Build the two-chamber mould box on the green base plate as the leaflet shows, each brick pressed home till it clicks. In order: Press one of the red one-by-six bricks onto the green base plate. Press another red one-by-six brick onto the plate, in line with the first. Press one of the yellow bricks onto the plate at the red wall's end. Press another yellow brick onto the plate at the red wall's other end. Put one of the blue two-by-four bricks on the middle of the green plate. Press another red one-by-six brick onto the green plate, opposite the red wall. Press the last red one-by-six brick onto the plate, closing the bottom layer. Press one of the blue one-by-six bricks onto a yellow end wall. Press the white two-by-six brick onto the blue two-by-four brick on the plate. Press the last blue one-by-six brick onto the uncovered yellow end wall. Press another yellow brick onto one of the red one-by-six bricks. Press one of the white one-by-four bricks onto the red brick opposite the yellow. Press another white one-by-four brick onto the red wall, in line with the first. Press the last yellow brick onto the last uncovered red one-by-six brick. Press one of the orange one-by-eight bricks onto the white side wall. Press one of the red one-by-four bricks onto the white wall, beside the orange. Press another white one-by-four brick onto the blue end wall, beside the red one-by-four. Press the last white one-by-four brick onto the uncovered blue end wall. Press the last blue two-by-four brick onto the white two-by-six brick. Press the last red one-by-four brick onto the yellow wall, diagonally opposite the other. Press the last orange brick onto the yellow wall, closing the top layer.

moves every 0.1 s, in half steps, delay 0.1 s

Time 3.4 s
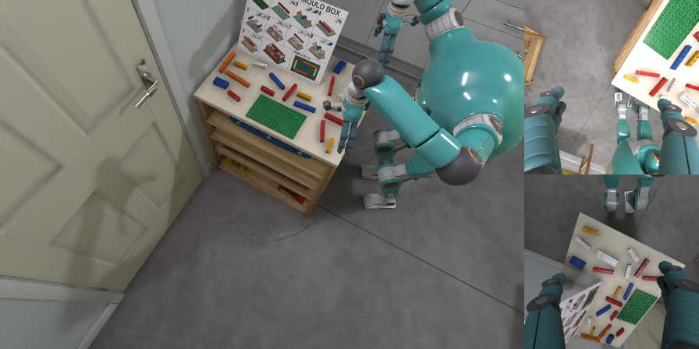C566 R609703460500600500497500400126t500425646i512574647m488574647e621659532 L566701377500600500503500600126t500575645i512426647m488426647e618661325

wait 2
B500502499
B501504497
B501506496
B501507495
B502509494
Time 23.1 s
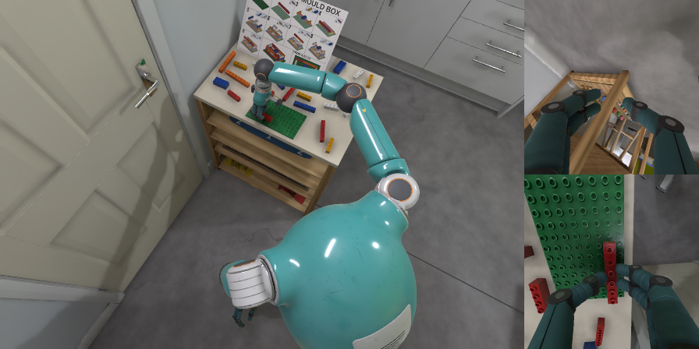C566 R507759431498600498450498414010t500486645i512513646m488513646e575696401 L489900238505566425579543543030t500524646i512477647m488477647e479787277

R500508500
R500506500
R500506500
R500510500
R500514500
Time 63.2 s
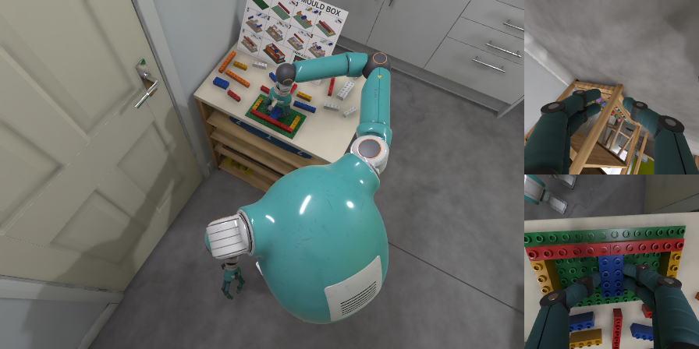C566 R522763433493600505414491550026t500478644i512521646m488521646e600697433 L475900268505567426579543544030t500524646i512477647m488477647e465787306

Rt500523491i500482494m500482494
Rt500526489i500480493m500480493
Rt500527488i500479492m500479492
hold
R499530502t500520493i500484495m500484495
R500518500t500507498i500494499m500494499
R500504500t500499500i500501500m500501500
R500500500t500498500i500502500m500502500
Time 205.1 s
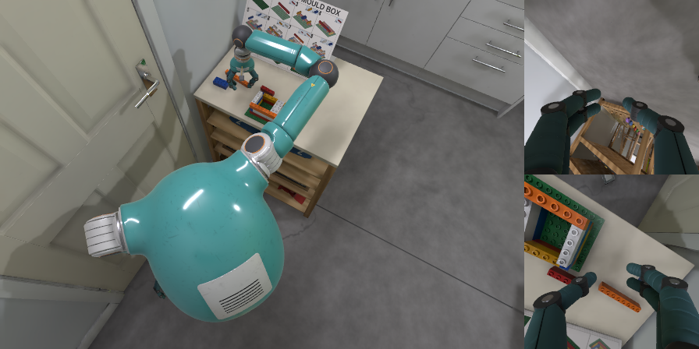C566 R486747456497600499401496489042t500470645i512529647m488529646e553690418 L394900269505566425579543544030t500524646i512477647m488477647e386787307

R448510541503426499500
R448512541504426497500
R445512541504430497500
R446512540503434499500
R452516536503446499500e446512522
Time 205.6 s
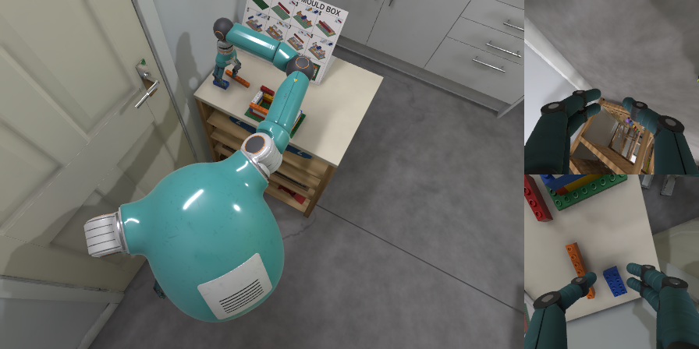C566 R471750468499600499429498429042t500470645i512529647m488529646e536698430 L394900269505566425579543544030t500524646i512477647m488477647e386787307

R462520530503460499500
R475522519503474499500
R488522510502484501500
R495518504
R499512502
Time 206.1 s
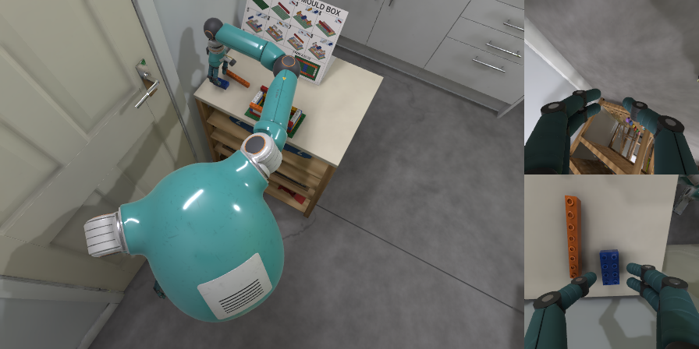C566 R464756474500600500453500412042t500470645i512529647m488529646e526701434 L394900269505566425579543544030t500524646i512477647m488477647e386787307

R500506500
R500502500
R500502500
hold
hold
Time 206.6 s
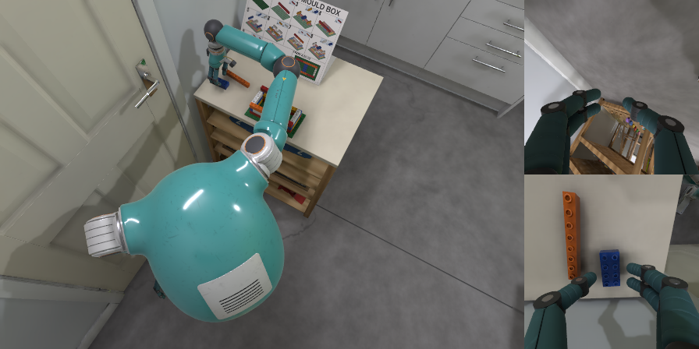C566 R464757474500600500453500412042t500470645i512529647m488529646e526702434 L394900269505566425579543544030t500524646i512477647m488477647e386787307

hold
R501504503
R500512504
R501522503
R500530500t500504500i500496500m500496500
R500526500i500495500m500495500
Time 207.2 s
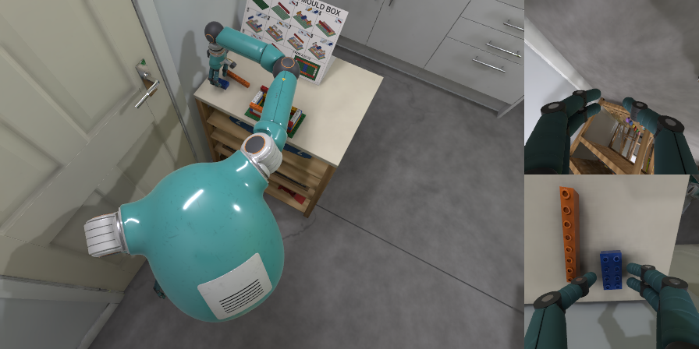C566 R464761474500600500453500412041t500471645i512528647m488529646e526704434 L394900269505566425579543544030t500524646i512477647m488477647e386787307

R500516500t500505500i500495500
Rt500504500i500495500m500495500
R500502500t500504500i500495500m500495500
Rt500503499i500497499m500498499
Rt500515495i500488497m500489497
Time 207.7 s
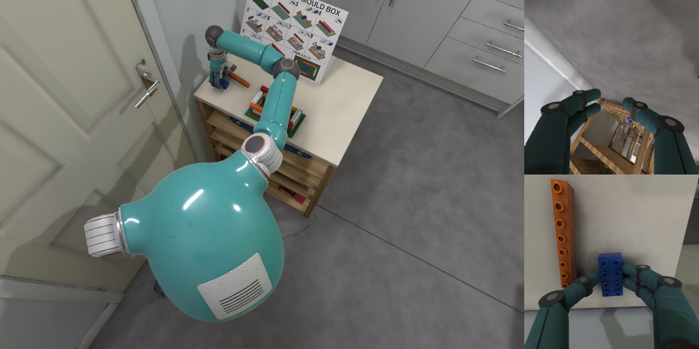C566 R464763474500600500453500412030t500476645i512522647m488522646e526705434 L394900269505566425579543544030t500524646i512477647m488477647e386787307

R500490500t500526489i500480493m500481493
R500476500500502500500t500528487i500478491m500478492
R504456497500510500500
R510444494500520500500t500524489i500480492m500480493
R523436485500532500500t500523490i500481493m500481493
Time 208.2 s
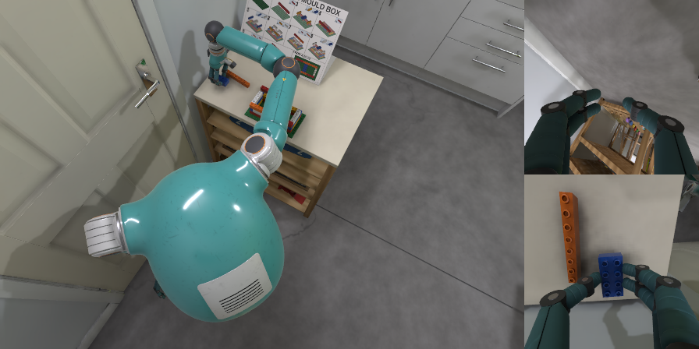C566 R464757474500600500448500415026t500479644i512521646m488521646e526703434 L394900269505566425579543544030t500524646i512477647m488477647e386787307

R538436474498540499500t500522491m500482494
R552446464498546499500i500482493e556464475
R562462458499552502500t500521492i500482494e569464466
R567478453499556502500m500483495
R568490451497556501500i500483494
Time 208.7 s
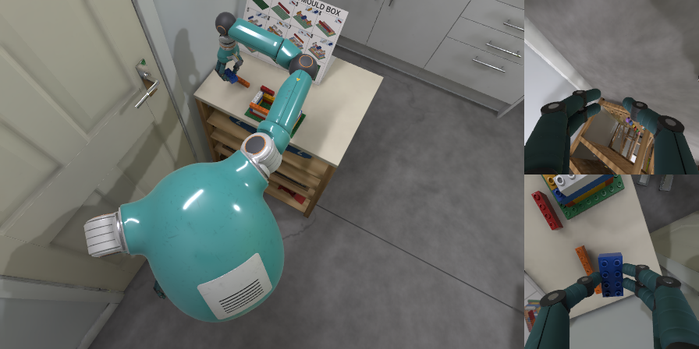C566 R479743464499600501415499448026t500478645i512521646m488521646e543693426 L394900269505566425579543544030t500524646i512477647m488477647e385787307

R568496454497556501500
R568500454497558501500t500519493i500484495m500484495
R568500454497558501500m500485495
R567500453500556500500t500518493i500485495m500486495
R567498453500556500500
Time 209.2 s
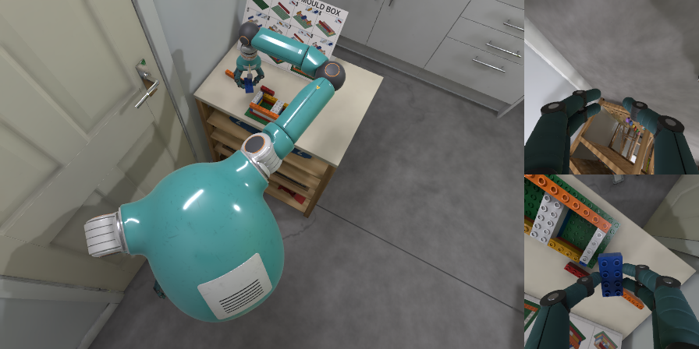C566 R497742451498600501400498499026t500478645i512521646m488521646e561685410 L394900269505566425579543544030t500524646i512477647m488477647e385787307

R569500452499554502500t500517494i500486496
R572500452499550502500m500487496
R569500452497544501500
R562502458498536499500e529472425
R551502466500526500500t500516494i500487495
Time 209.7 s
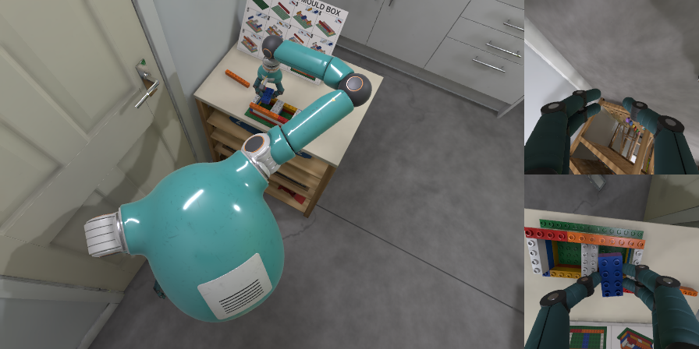C566 R516742438498600501409498542026t500478645i512521647m488521646e572675388 L394900269505566425579543544030t500524646i512477647m488477647e385787307

R537504476500518500500m500488496
R524506483498510499500t500515495i500487496
R511510492500504500500
R505510498
R502508501
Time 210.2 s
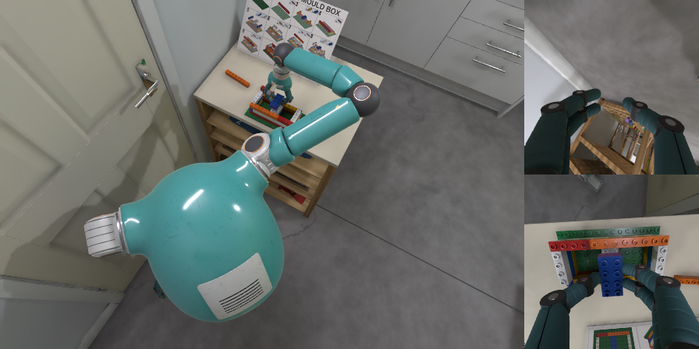C566 R521744434498600502413497550026t500478645i512521646m488521646e574672381 L394900269505566425579543544030t500524646i512477647m488477647e385787307

hold
R500502500
R500502500
hold
hold
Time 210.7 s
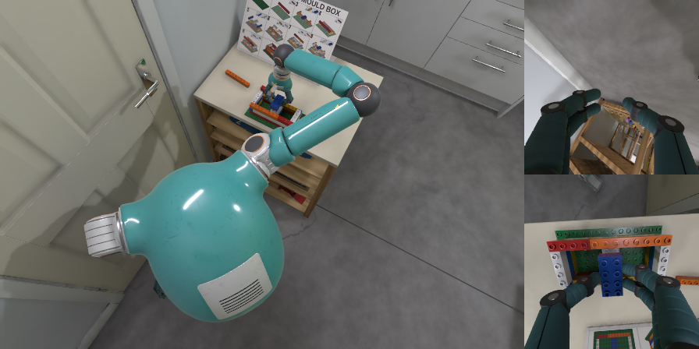C566 R522745434498600502413497550026t500478645i512521646m488521646e574672381 L394900269505566425579543544030t500524646i512477647m488477647e385787307

hold
R496502498498502499500
R494506499499502497500
R496514500499502497500
R500518500
R501520498
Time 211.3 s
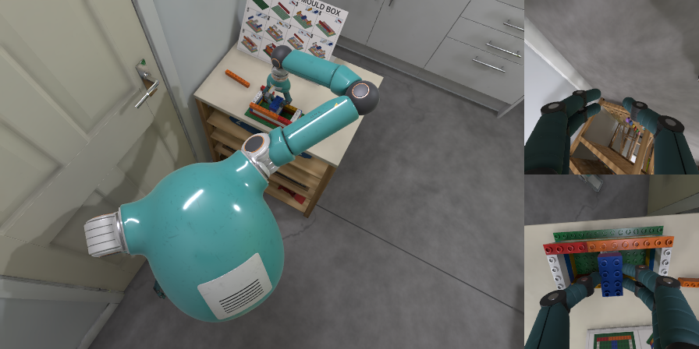C566 R521748434499600501414499551026t500478645i512521646m488521646e573673383 L394900269505566425579543544030t500524646i512477647m488477647e385787307

R499518497
R497514496
R499510497
R500508500
R500508500
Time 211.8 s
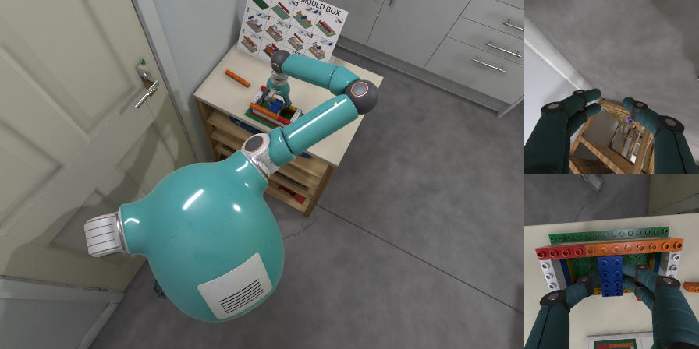C566 R521751433499600501414499551026t500478645i512521646m488521646e573673383 L394900269505566425579543544030t500524646i512477647m488477647e385787307

R500510500
R500516500
R500524500
R500532500
R500532500t500517494i500487496
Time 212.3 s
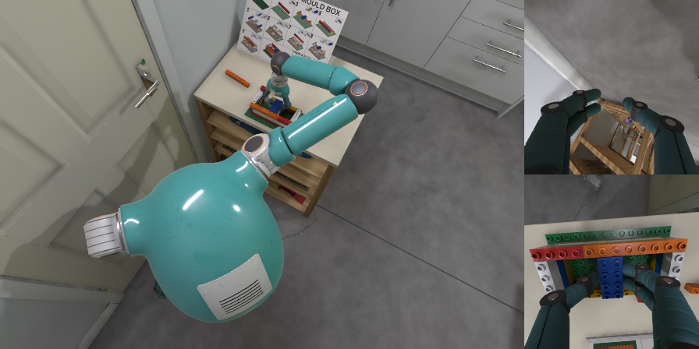C566 R521754433499600502414498551026t500478645i512520646m488521646e573673384 L394900269505566425579543544030t500524646i512477647m488477647e386787307

R500526500
Rt500518493m500487496
Ri500486495
hold
Rt500519493
Rt500515495i500489497m500490497
R500506500t500505498i500496499m500496499
R500502500t500499500i500501500m500501500
R500500500t500498500i500502500m500502500
R500496500t500497500i500503500m500503500
R500482500t500496500i500504500m500504500
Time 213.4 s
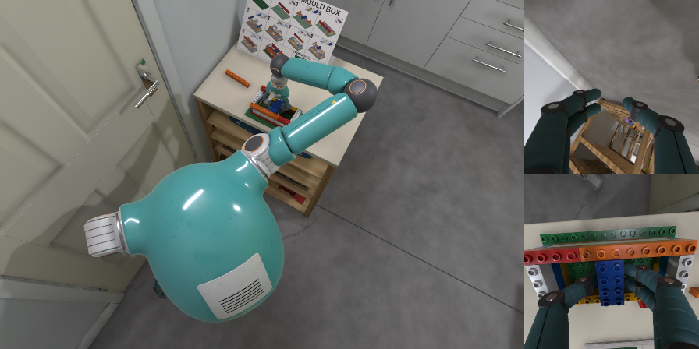C566 R521756433499600501414499551030t500475645i512522646m488522646e573673385 L394900269505566425579543544030t500524646i512477647m488477647e385787307

R500464500t500495500i500505500m500505500
R501458498t500497500
R501464498t500504501i500497501m500497501
R504480502498498499500t500511501i500489501m500489501
R506494505496498498500t500511500
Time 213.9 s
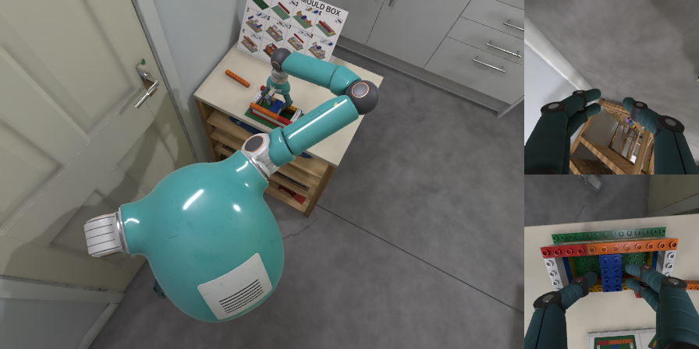C566 R521747433499600501414499551036t500473645i512525647m488526646e573672382 L394900269505566425579543544030t500524646i512477647m488477647e385787307

Rt500504499i500497499m500497499
Rt500515494i500488496m500489496
Rt500505499i500496499m500496499
Rt500511496i500490497m500490497
Rt500499503i500499502m500499502
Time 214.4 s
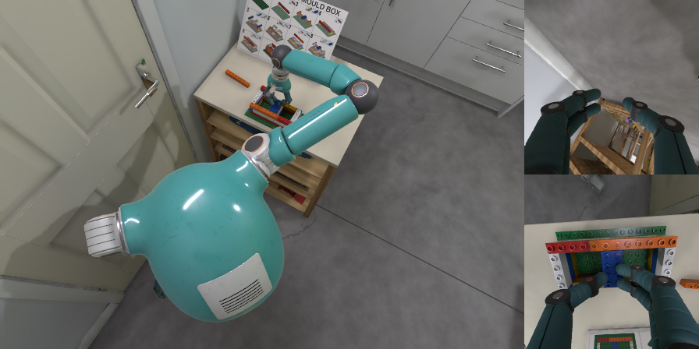C566 R522747434500600500414500550008t500488643i512512645m488513645e573672383 L394900269505566425579543544030t500524646i512477647m488477647e385787307

Rt500499503i500499502m500499502
Rt500498503i500499502m500500502
Rt500503501i500496501m500497501
Rt500505500i500495500m500495500
Rt500505500i500494500m500495500
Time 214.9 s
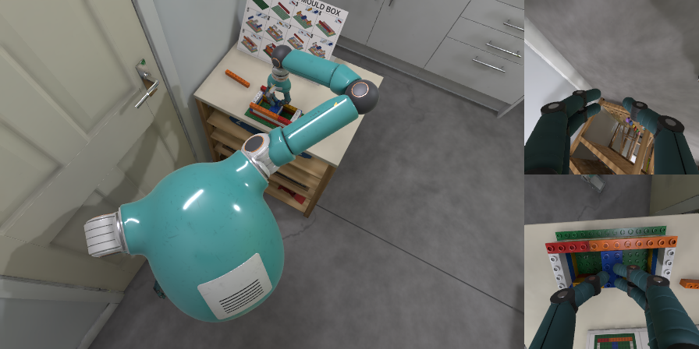C566 R521747434500600500413500550003t500489646i512509647m488510647e573672383 L394900269505566425579543544030t500524646i512477647m488477647e385787307

Rt500505500m500495500
Rt500512494i500490495m500491496
R500504500t500523487i500481490m500482491
R500510500t500525484i500480488m500480489
R500516500t500517490i500485493m500486493
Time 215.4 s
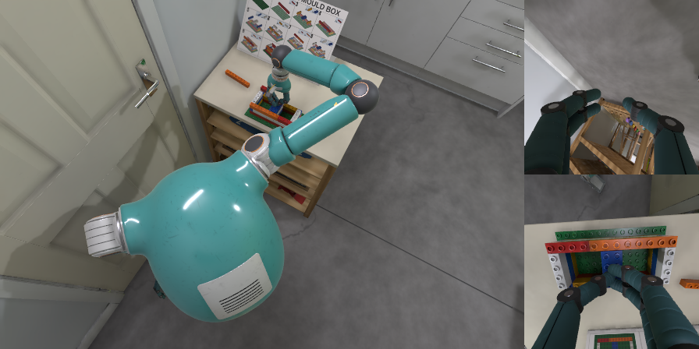C566 R521747434500600500414500550000t500497644i512502645m488503645e573672383 L394900269505566425579543544030t500524646i512477647m488477647e385787307

R499518502t500510495i500491496m500492497
R499522502
R499528502t500505498i500495498m500496498e501510512
R500530500t500501500i500498500m500499500
R500530500498500499500m500499500
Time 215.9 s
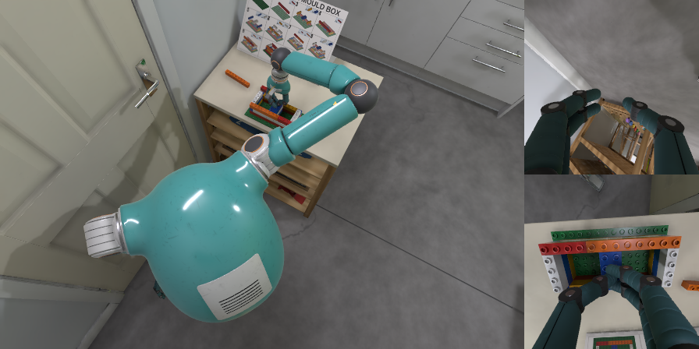C566 R521749434500600501414500550000t500499643i512500644m488501644e573673384 L394900269505567426579543544030t500524646i512477647m488477647e386787307

R500530500t500503499i500498500
Rm500498500
Rt500505499i500497500
R501502503500500500500t500505498i500497499m500497499
Rt500506498i500496499
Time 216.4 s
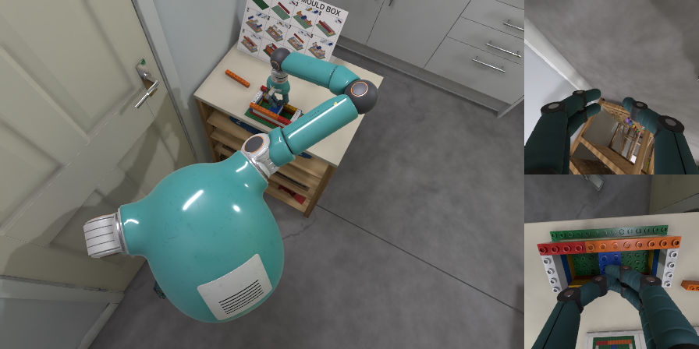C566 R521749434500600501413500550000t500498643i512501645m488502645e573673384 L394900269505566425579543544030t500524646i512477647m488477647e387787307

R501506503t500508496i500494497m500494497
hold
Rt500510495i500493497m500493497
Rt500508496i500494498m500495498
R500504500t500501499i500500501m500500501 L501500498
R500496500t500499500i500502501m500501501
R502486501500504500500t500494501i500507501m500506501
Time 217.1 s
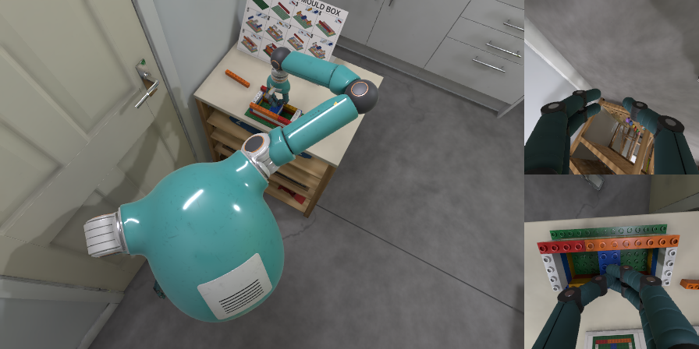C566 R521749435500600501413500550000t500497644i512501645m488502645e573673384 L394900269505566425579543544030t500524646i512477647m488477647e386787307

R504482509498512499500t500489501i500511501m500510501
R509482522498524499500t500480501i500520501m500519501
R510492537496540498500t500484501
R516502544496554495500
R516510548496564495500
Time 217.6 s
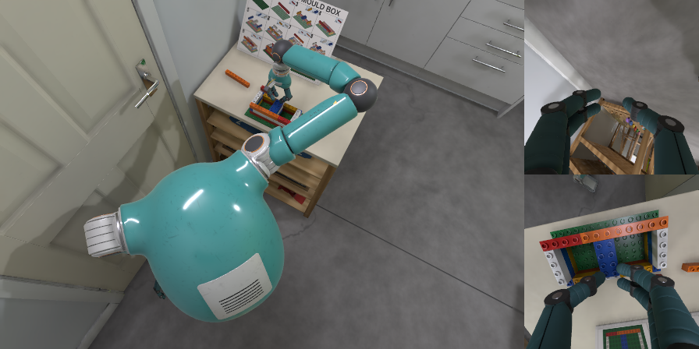C566 R523745440501600499428502569025t500478645i512520647m488520647e572674388 L394900269505566425579543544030t500524646i512477647m488477647e386787307

R511512548495570497500t500499500i500501500m500501500
R503514547494572499500
R497514546494572499500t500501500i500499500
R489514544494572499500
R479514541494572499500
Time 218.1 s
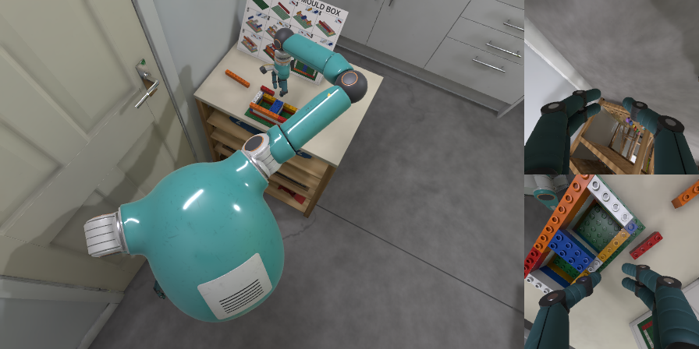C566 R525749453501600492485508599028t500477645i512522647m488522647e567680400 L394900269505566425579543544030t500524646i512477647m488477647e387787307

R471514539493570501500
R467514537495568502500
R470518532495560502500
R473520527497548501500
R481522519497534501500
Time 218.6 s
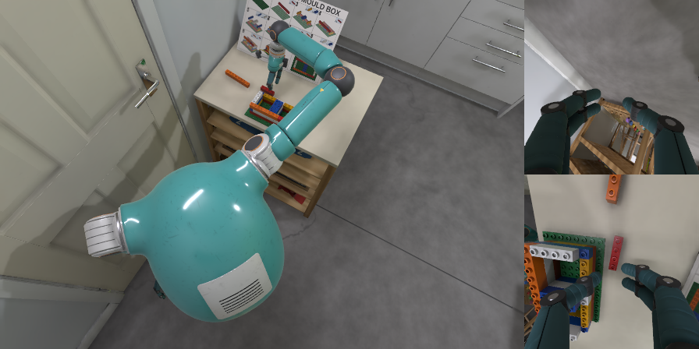C566 R517753463494599488544513589028t500477645i512522647m488522647e562687410 L394900269505566425579543544030t500524646i512477647m488477647e387787307

R490520511499522502500
R495518504500512500500
R497514501500504500500
R500508500
R500504500
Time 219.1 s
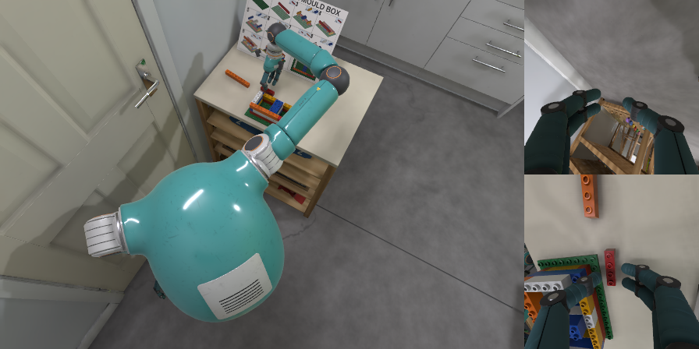C566 R515758465492599488557514581028t500477645i512522647m488522647e561689411 L394900269505566425579543544030t500524646i512477647m488477647e387787307

hold
hold
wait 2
R495500502500500491500
R489500503499498479500e479512523
R484498505498498472500e466516536
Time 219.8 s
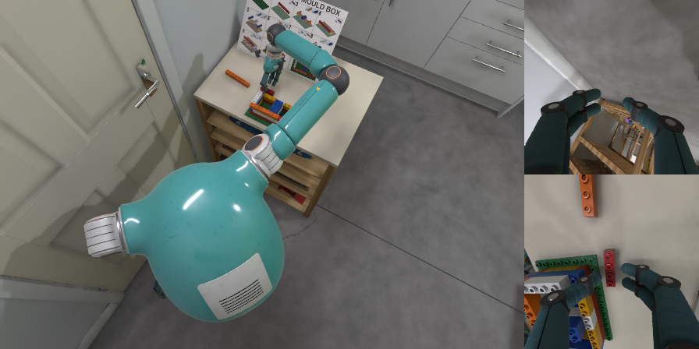C566 R514758465494599488557513581028t500477645i512522647m488522647e560690412 L394900269505566425579543544030t500524646i512477647m488477647e387787307

R484498505498498470500
R487504504498498474500
R491510504500498482500
R496520503500498491500
R498526499t500503500i500495500m500495500
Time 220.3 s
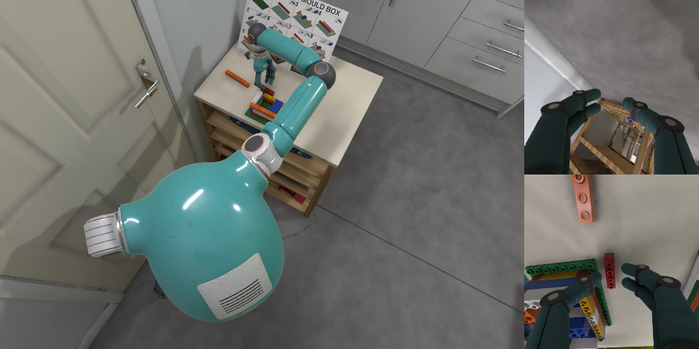C566 R511759466517598487557501582027t500477645i512522647m488522647e552694420 L394900269505566425579543544030t500524646i512477647m488477647e387787307

R500524500t500504500
R500516500t500504500i500494500m500494500
R500508500t500504501i500494500m500494500
Rt500504501m500495500
Rt500505500
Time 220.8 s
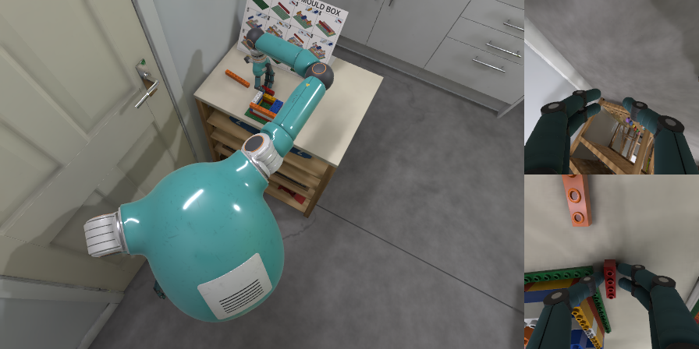C566 R511764466518597487556500583016t500482646i512515647m488515647e551696421 L394900269505566425579543544030t500524646i512477647m488477647e387787307

R500498500t500505498i500495498m500496498
R500490500500498500500t500513494i500489496m500489496
R500482500500492500500t500518491i500485493m500485493
R501478498501476498500t500516493i500487495m500487495
R502476496503458499500i500486494m500487495
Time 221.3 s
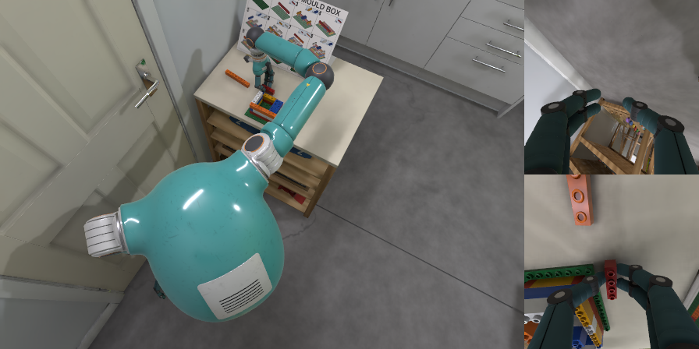C566 R511761466519597488552500585010t500485645i512513646m488513646e552695421 L394900269505566425579543544030t500524646i512477647m488477647e387787307

R501476494502442501500t500516493
R500476491500430500500i500486494
R501478489501422498500
R504478488503418499500
R505480487502418501500
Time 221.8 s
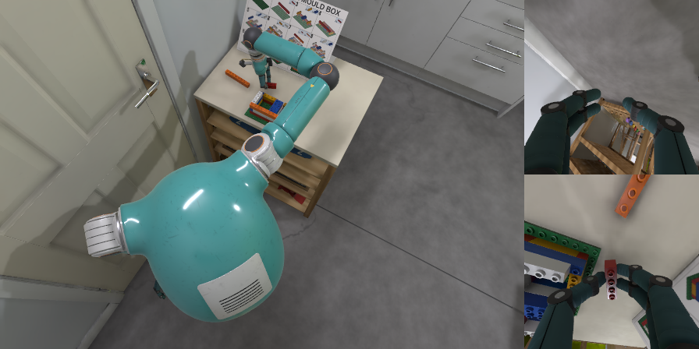C566 R511756465523597501501499600010t500485645i512513646m488512646e555692417 L394900269505566425579543544030t500524646i512477647m488477647e387787307

R505482487502418501500
R505482487502416501500
R506484485500416500500
R506486485500416500500
R505486487501416503500
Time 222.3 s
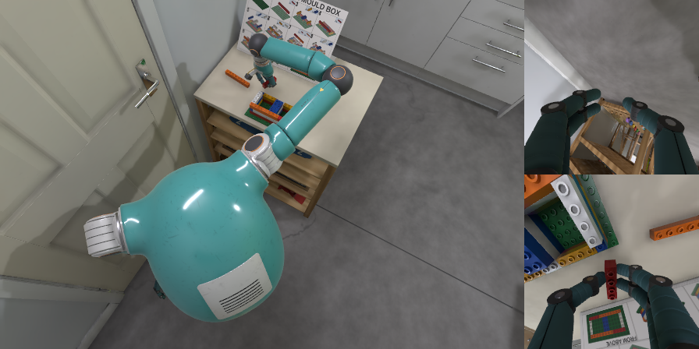C566 R512750461513597518425498566010t500485645i512513646m488512646e564683405 L394900269505566425579543544030t500524646i512477647m488477647e387787307

R506484485501416503500
R506486485500418500500e525482456
R506488485500416500500e521486459
R506486485501416503500e518486460
R507486481499416502500
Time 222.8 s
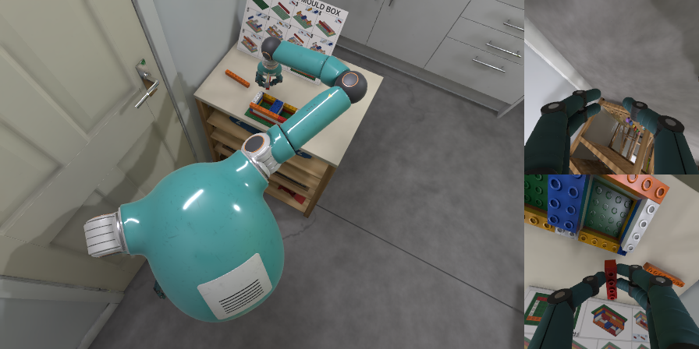C566 R513747457495598522400497494010t500485645i512513646m488512646e570677393 L394900269505566425579543544030t500524646i512477647m488477647e387787307

R506486483500416500500
R506488483500418500500
R507488481500424500500
R506490480500434500500
R505496482500446500500
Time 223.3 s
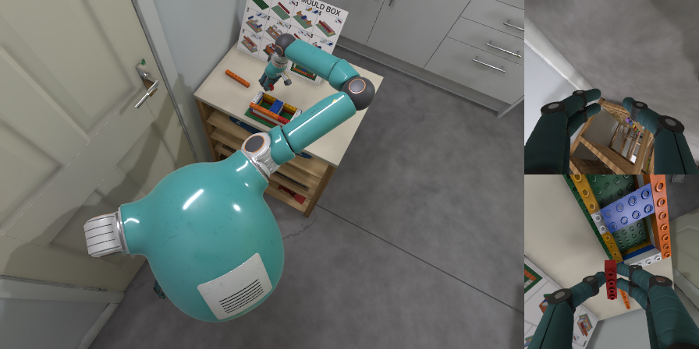C566 R515743452481598512430496429010t500485645i512513646m488512646e573676388 L394900269505566425579543544030t500524646i512477647m488477647e387787307

R504502488500462500500
R503508495500476500500
R501510498500488500500
R500512500
R500510500
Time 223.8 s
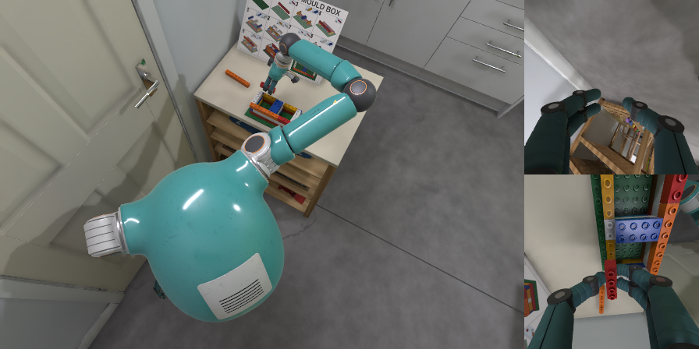C566 R516744449479597507451495413010t500485645i512513646m488512646e573676387 L394900269505566425579543544030t500524646i512477647m488477647e387787307

hold
hold
hold
R500502500
hold
hold
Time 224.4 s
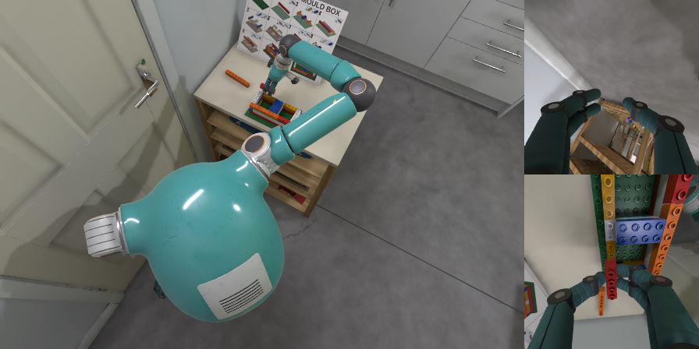C566 R516745449479597507451495413010t500485645i512513646m488512646e573676388 L394900269505566425579543544030t500524646i512477647m488477647e387787307

hold
R498502499501500498500
R499508497503500495500
R499514497
R501518498
R499520497
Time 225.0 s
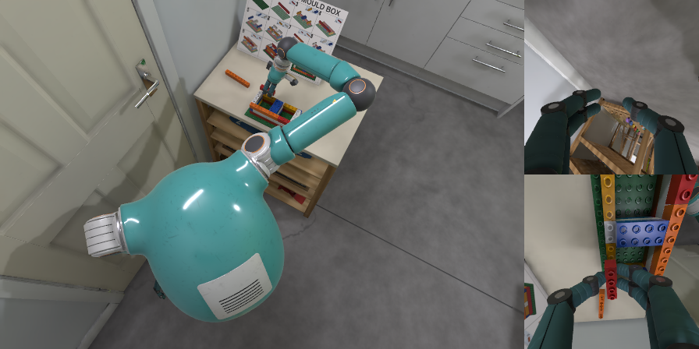C566 R515748449481598508451497413010t500485645i512513646m488512646e573676388 L394900269505566425579543544030t500524646i512477647m488477647e387787307

R499518497
R498514499
R500512500
R500510500
R500508500
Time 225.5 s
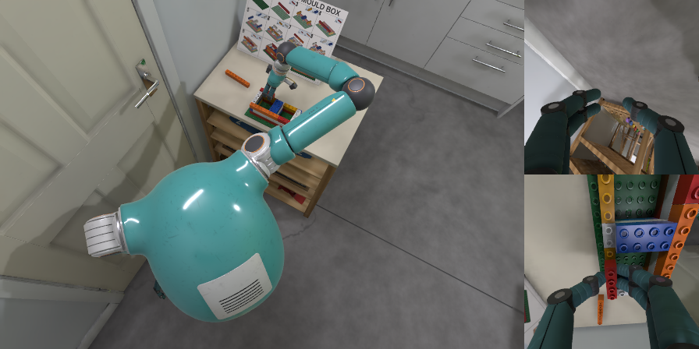C566 R515752448481598508451497413010t500485645i512513646m488512646e572676389 L394900269505566425579543544030t500524646i512477647m488477647e387787307

R500510500
R500514500
R500516500498500499500
R500518500i500485494m500486494
R500520500
